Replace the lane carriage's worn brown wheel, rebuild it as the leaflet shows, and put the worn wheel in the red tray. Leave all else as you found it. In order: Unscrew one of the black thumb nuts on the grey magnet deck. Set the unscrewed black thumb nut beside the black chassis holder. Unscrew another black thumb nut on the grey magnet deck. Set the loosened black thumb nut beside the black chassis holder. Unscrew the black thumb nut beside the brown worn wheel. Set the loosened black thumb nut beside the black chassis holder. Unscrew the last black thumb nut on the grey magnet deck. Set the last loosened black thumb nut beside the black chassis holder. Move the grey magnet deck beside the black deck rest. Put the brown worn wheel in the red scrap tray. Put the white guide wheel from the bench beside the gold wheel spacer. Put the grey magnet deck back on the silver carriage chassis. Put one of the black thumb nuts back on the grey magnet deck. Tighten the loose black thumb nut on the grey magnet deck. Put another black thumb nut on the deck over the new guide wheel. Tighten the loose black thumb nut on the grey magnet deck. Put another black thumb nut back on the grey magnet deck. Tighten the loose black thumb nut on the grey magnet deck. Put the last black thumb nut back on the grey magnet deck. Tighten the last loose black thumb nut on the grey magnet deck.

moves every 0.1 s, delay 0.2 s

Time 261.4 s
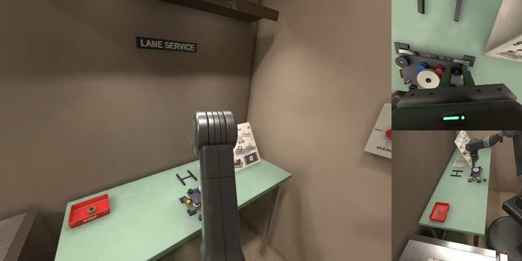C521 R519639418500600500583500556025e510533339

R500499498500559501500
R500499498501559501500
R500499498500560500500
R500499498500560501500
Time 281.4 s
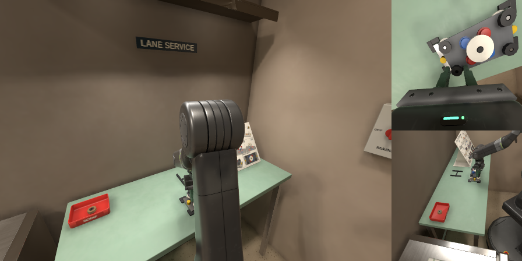C521 R500640391500600500591500542033e505524318

R500499499500441500500
R501499499500441500500
R501500500500441500500
R500500499500441500500
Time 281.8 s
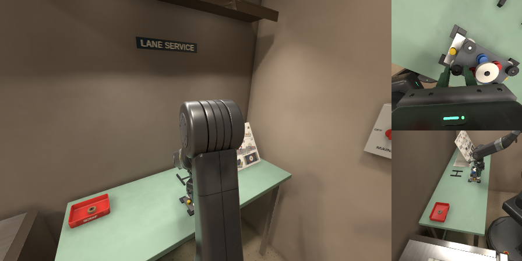C521 R500640391500600500524500597033e505524318

R500499499500441500500
R500499499501441500500
R501499499501441500500
R501499499500441500467
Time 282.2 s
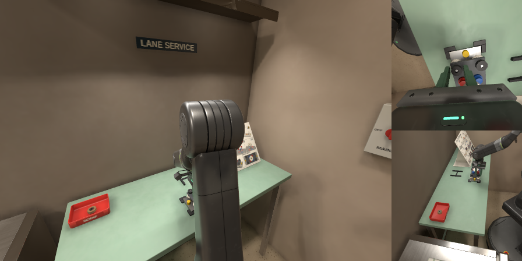C521 R500640391500600500439500579033e505524318

R500499500500441500500
R500500500501445500500
R501500499501467500500
R501500499500493500500
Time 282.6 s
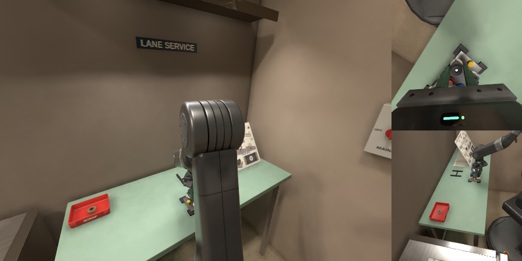C521 R500640391500600500400500504025e505524318

R501500499500524500500
R501500499500548500500
R500500499500557500500
R500500499500558500500
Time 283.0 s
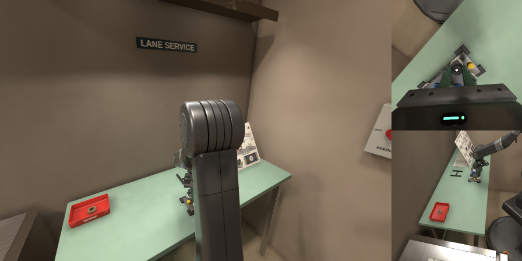C521 R501640391500600500405500531025e505524318

R500500499500559500500
R500500499500559501500
R500500499500559501500
R500500499500559500500
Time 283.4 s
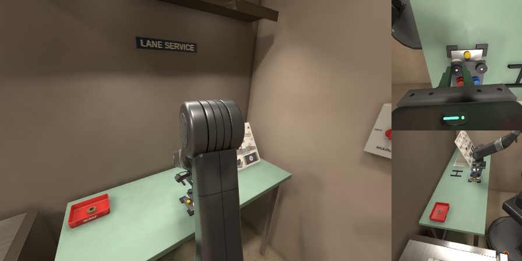C521 R500640391500600500464500593025e505524318

R500500500500558500500
R500500500500558501500
R500500500500559501500
R500500500500559501500
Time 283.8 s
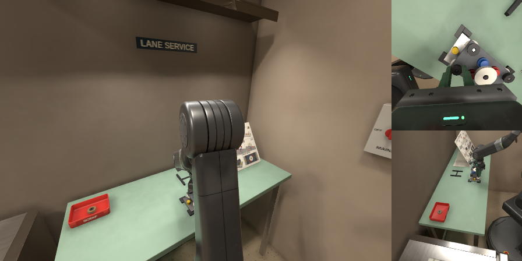C521 R500640390500600500550500587024e505524318

R500500500500559501500
R500500500500559501500
R500500500500559501500
R500500500500559501500
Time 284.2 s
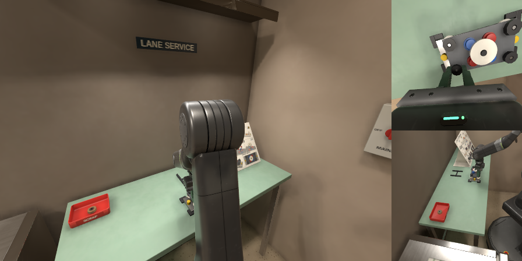C521 R500640390500600500599500515024e505524318

R501500500500559501500
R501500500500559500500
R501500500500559500500
R501500500501558500500
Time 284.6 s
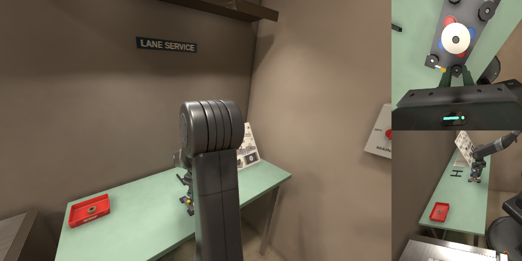C521 R500640391500600500574500432024e505524318

R501500500500558500500
R501500500500559500500
R501500500500559500500
R501500500500559500500
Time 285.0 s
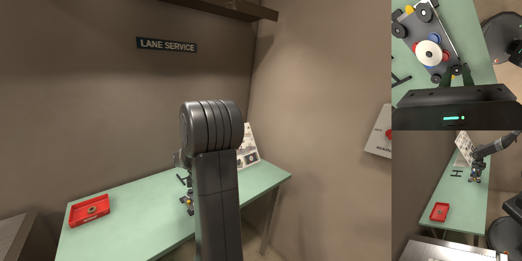C521 R500640391500600500494500400024e505524318

R501500500500559500500
R501500499500555500510
R501500499500535500509
R501500499500513500500
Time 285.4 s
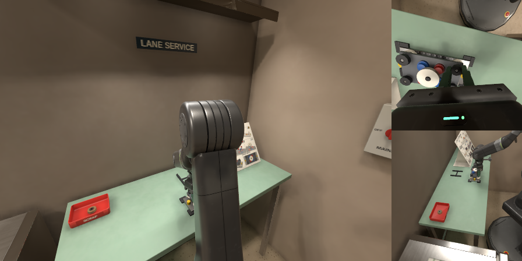C521 R500640391500600500420500440024e505524318

R501500499500503500500
hold
hold
hold
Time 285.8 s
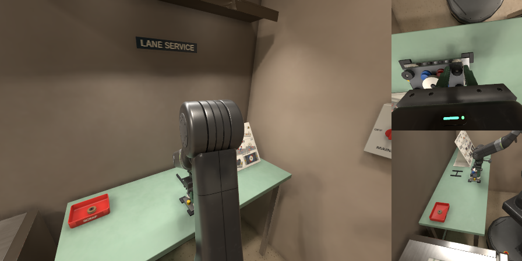C521 R500640391500600500413500450033e505524318

hold
R500499500501475500500
R500499500501450500500
R500499499500441500500
R500499499500441500500
R501500499500441500500
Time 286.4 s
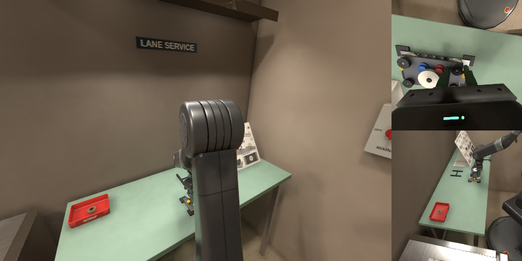C521 R500640391500600501446501416033e505524318

R501500499500441500500
R500500500500441500500
R500499500500441500500
R501499499500441499500
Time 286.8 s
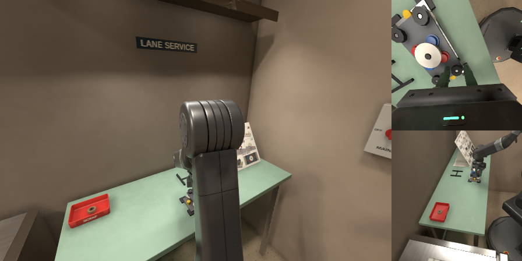C521 R500640391500600500532500405033e505524318

R501499499500441499500
R500500499500441500500
R500500499500441500500
R501499499500441500500
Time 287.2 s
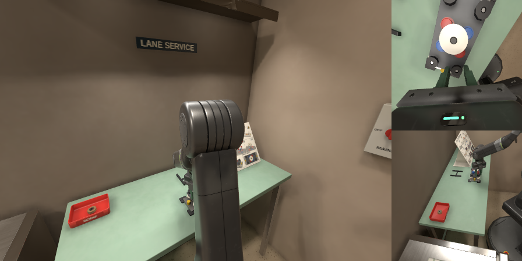C521 R500640391500600500594500466033e505524318

R500499499500441500500
R500500500500441500500
R500500500501441500500
R501499499501441500500
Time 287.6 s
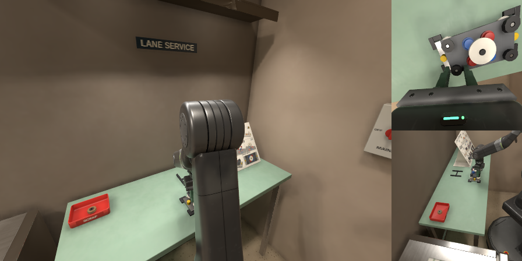C521 R500640391500600500585500552033e505524318

R501499499500441499500
R501499499500441499500
R500500499500441500500
R500500499500441500500
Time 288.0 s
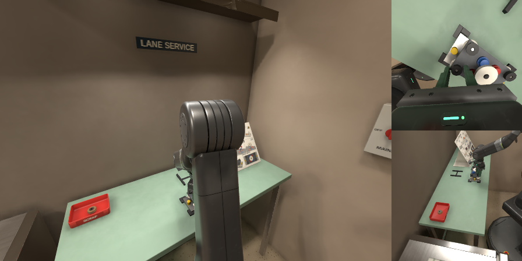C521 R500640391500600500513500599033e505524318

R500500500500441500500
R500499499501441500500
R501499499501441500467
R501499499500441500500
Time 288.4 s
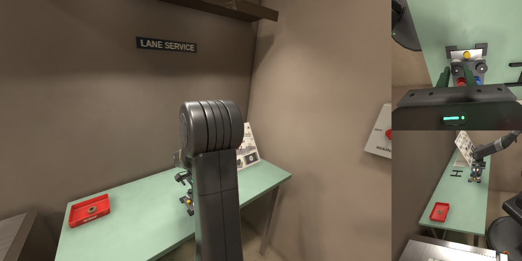C521 R500640391500600500430500572033e505524318

R500500500500445500500
R500500500500466500500
R501499499500493500500
R501499499501524500500
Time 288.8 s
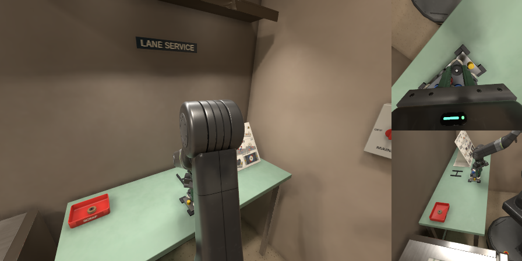C521 R500640391500600500400500498024e505524318

R501500499500548500500
R500500499500557500500
R500500499500559500500
R500500499500559501500
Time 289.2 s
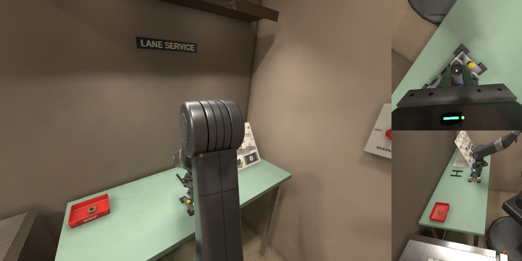C521 R500640391500600500409500541024e505524318

R500500499500559500500
R500500499500559501500
R500500500500559501500
R500500500500558501500
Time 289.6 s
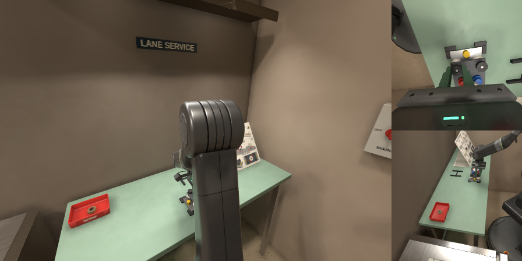C521 R500640391500600500475500597024e505524318

R500500500500558501500
R500500500500559501500
R500500500500559500500
R500500500500559500500
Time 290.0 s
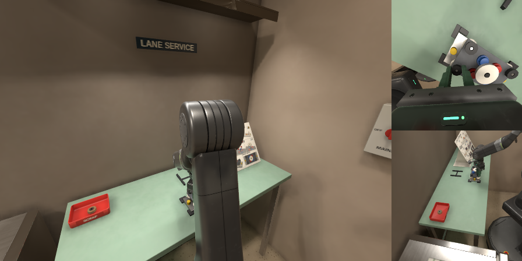C521 R500640391500600500559500581024e505524318

R500500500500559501500
R500500500501559501500
R500500500501559501500
R501500500500559501500
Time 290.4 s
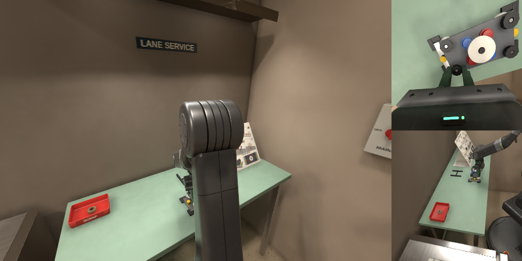C521 R500640391500600500600500504024e505524318

R501500500500559501500
R501500500500558501500
R501500500500558501500
R501500500501559501500
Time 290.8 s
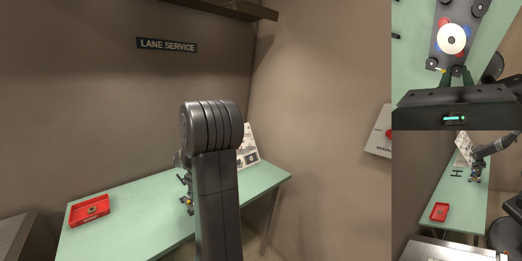C521 R500640391500600500566500425024e505524318

R501500500501559501500
R501500500501559501500
R501500500501559500500
R501500500500559500500
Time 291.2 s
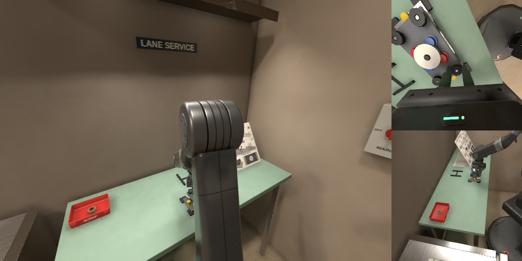C521 R500640391500600500483500401024e505524318

R501500500501555500510
R501500499501535500509
R501500499500513500500
R501500499500503500500
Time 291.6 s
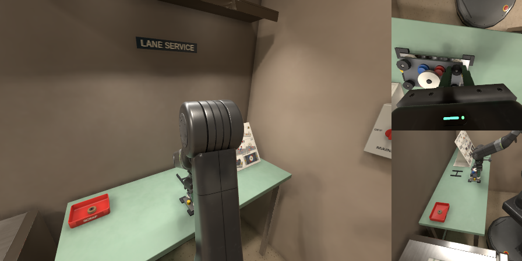C521 R500640391500600500416500445024e505524318

hold
hold
hold
R500499500
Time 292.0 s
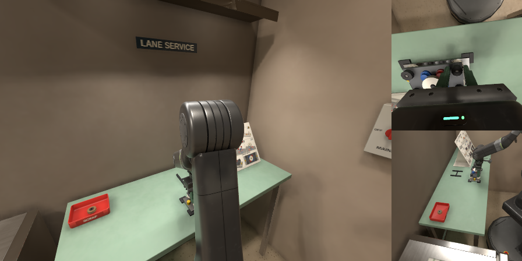C521 R500641391500600500413500450033e505524318

hold
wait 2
R500499499500475500500
R500499499500450500500
R501500499501442500500
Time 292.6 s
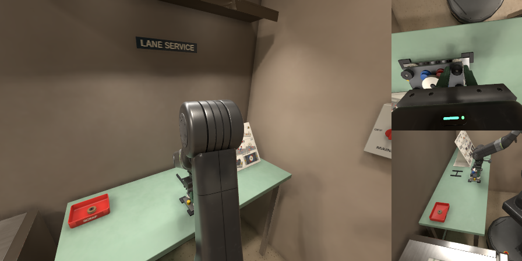C521 R500640391500600500422500438033e505524318

R501500499501442500500
R501499499500441500500
R500499499500441500500
R500500500500441500500
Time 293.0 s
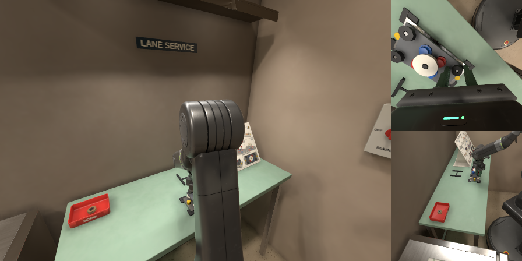C521 R500640391500600500499500400033e505524318

R500500499500441499500
R501500499500441499500
R501499499500441500500
R500499500500441500500
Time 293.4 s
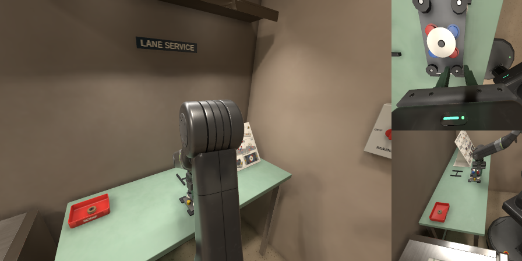C521 R500641390500600500577500437033e505524318

R500499500500441500500
R500500499500441500500
R501500499500442500500
R501499499501442500500
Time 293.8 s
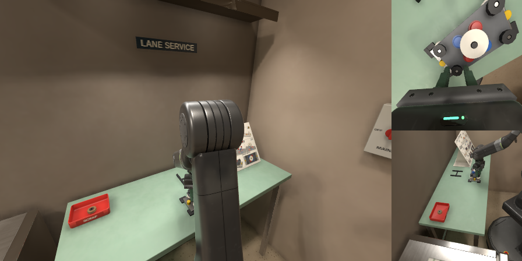C521 R500640391500600500598500521033e505524318

R500499499501441500500
R500499499500441499500
R501500500500441499467
R501500500500441500500
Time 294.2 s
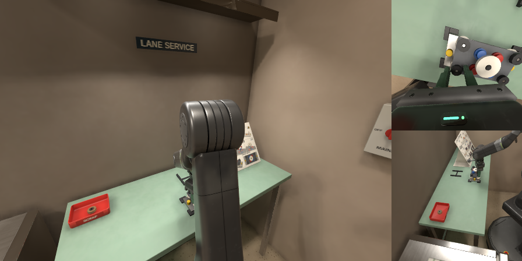C521 R500640391500600500546500589033e505524318

R500499499500445500500
R500499499501467500500
R500499499501494500500
R500499499500524500500
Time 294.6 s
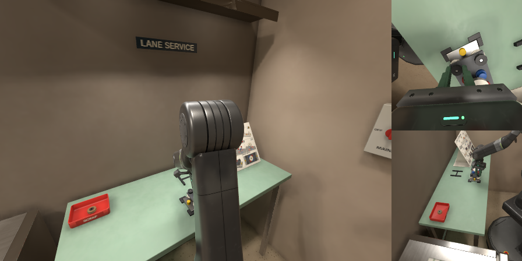C521 R500641391500600500475500597026e505524318

R500499499500548500500
R500499500500558500500
R500499500500559500500
R500499500500559500500
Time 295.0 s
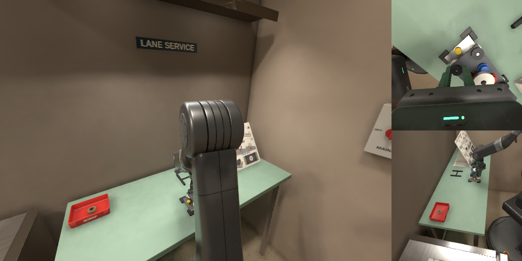C521 R500641390500600500532500595026e505524318

R500499500500559501500
R500499500500559500500
R500499500500559500500
R500499500501559501500
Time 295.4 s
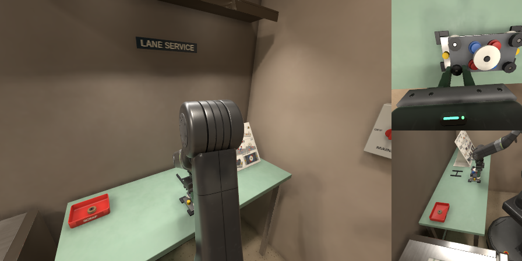C521 R500641391500600500594500534026e505524318

R501499500501559501500
R501499500500559501500
R501499500500560501500
R501499500501560501500
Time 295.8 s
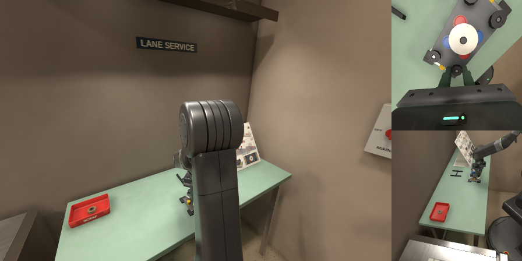C521 R500641391500600500586500448026e505524318

R500499499500556500500
R500499499500535500500
R500499499501514500500
hold
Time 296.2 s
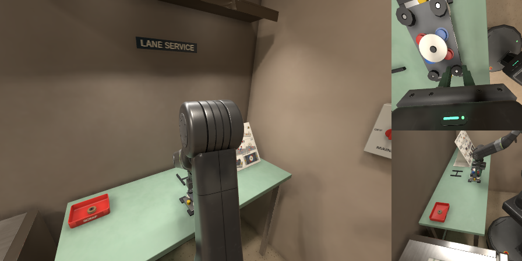C521 R500641391500600500530500405025e505524318

hold
R500499499500502501510
R500499499500502501508
hold
